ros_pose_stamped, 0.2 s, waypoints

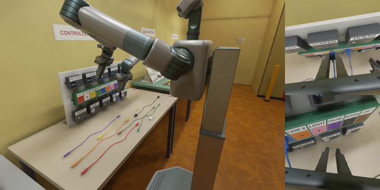R 618 -104 173, 44 -23 -87, -45 -89 0, 23. L 652 104 319, 50 1 -87, 1 -100 0, 17. Base. Camera -108 846 564, 45 -82 -35, -88 -48 1
right_pose: {position: {x: 0.6180, y: -0.1037, z: 0.1731}, orientation: {x: 0.940, y: -0.226, z: 0.250, w: 0.061}}
right_gripper: {position: 0.0227}
left_pose: {position: {x: 0.6516, y: 0.1035, z: 0.3190}, orientation: {x: -0.966, y: -0.002, z: -0.259, w: 0.003}}
left_gripper: {position: 0.0167}
base: {forward: 0.0000, left: 0.0000, turn_left: 0.000}

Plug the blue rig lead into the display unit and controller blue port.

right_pose: {position: {x: 0.6174, y: -0.1202, z: 0.1606}, orientation: {x: 0.932, y: -0.254, z: 0.248, w: 0.072}}
left_pose: {position: {x: 0.6573, y: 0.1004, z: 0.3129}, orientation: {x: -0.966, y: -0.009, z: -0.257, w: -0.001}}
left_gripper: {position: 0.0004}
base: {forward: -0.0005, left: -0.0001, turn_left: 0.000}
